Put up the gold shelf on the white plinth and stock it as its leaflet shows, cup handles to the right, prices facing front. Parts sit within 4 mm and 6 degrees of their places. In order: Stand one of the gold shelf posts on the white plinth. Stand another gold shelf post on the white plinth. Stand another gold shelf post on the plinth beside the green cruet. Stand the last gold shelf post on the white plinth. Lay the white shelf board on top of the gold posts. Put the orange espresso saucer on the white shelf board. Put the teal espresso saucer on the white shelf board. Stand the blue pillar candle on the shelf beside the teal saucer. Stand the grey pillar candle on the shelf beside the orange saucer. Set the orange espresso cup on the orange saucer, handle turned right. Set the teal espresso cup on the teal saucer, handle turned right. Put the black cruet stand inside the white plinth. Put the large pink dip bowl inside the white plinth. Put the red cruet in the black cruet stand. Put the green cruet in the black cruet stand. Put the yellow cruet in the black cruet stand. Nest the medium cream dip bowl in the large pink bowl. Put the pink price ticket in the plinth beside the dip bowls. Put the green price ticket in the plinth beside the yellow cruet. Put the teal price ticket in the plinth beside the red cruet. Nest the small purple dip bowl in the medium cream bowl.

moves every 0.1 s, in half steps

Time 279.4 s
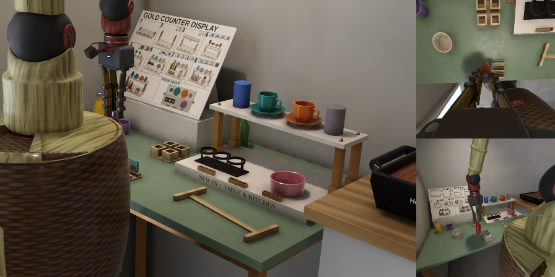C519 R445627661500600500574500433019e432470606

R623462535
R632474531
R636478517501500498500
R636478501
R635476484
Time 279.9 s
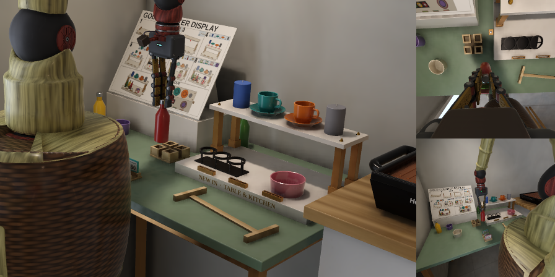C519 R480619669499600500574501433019e446471608

R634478470
R632480457
R628480448
R621480441
R608484438
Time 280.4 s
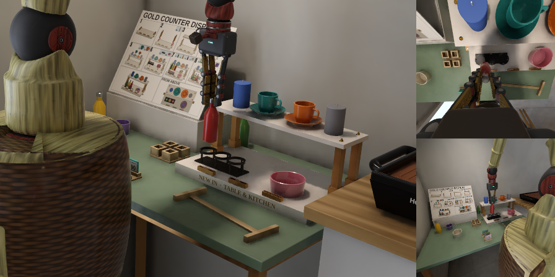C519 R509615660499600500574501433019e459473603

R587494447
R565504460
R536516477
R515520490
R500516496
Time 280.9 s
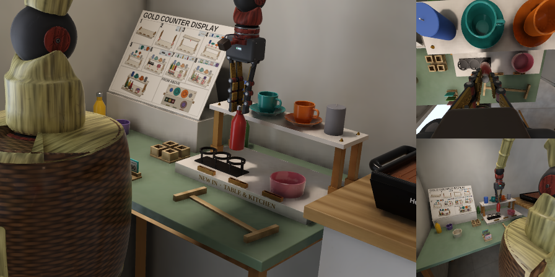C519 R527616650500600500574500433019e467476602

hold
hold
hold
hold
hold
R497496501
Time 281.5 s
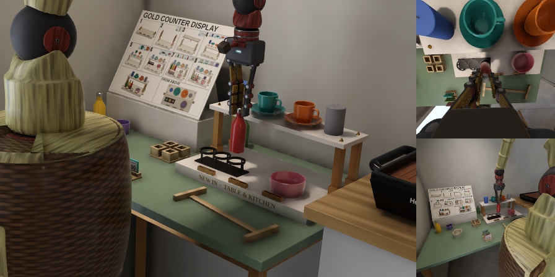C519 R527617650500600500574500433019e468476602

R495496501
hold
hold
hold
R499508497
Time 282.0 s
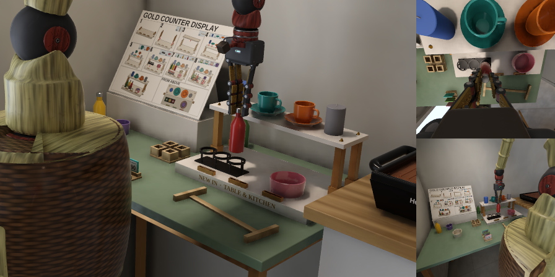C519 R527617650500600500574500433019e467476602

R501520498
R499526497
R498522499
R497522498
R498524499
